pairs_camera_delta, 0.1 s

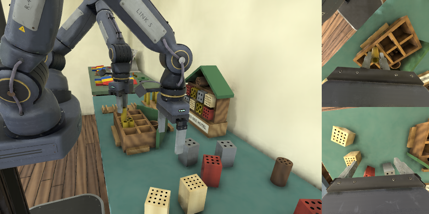R 24 89 520, -5 93 35, -37 -35 86, 110. L -162 8 762, -4 94 35, 39 -31 87, 23. Base. Camera 1201, 4 -94 -35

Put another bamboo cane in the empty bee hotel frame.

R: position x=+0 y=+0 z=+0 | L: position x=-1 y=+7 z=+4 grip=-10 | base forward=+0 left=+0 turn_left=+0.0
